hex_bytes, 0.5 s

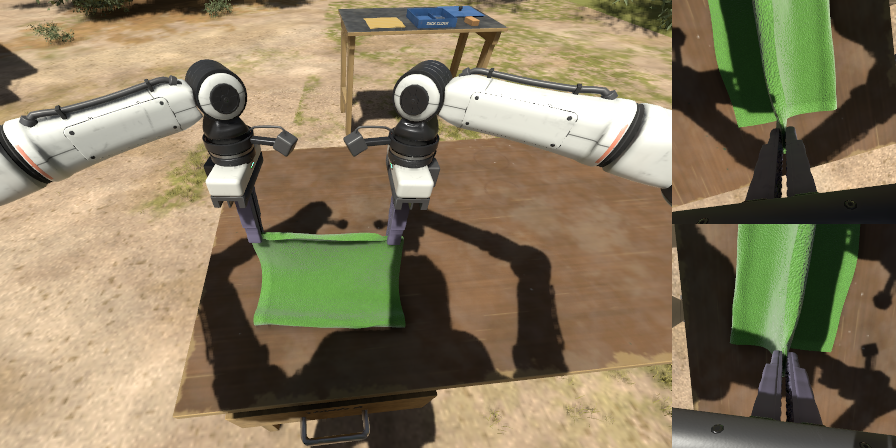R 109 415 336, 0 100 -9, 2 9 100, 6. L -152 416 342, 0 100 -9, -1 -9 -100, 6. Base. Head 0 49. Camera 1367, 0 75 66, 100 0 0

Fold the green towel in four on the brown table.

7F55F96077978087F9F917FFA105FD8777FE7FFF15800800800800800
